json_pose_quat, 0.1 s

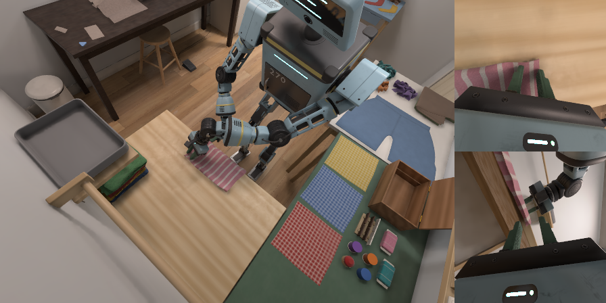R 412 -135 737, 84 20 50, -48 -12 87, 36. L 584 -117 777, 38 -14 -91, -28 -96 3, 27. Base. Camera 879 252 1709, -42 -24 -87, -70 70 14
{"right": {"position": [0.412, -0.135, 0.737], "rotation": [0.535, 0.312, 0.392, 0.680], "gripper": 0.036}, "left": {"position": [0.584, -0.117, 0.777], "rotation": [0.045, 0.968, -0.138, 0.203], "gripper": 0.027}, "base": [0.000, 0.000, 0.000]}

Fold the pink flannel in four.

{"right": {"position": [0.412, -0.135, 0.736]}, "left": {"position": [0.589, -0.116, 0.773], "gripper": 0.024}}
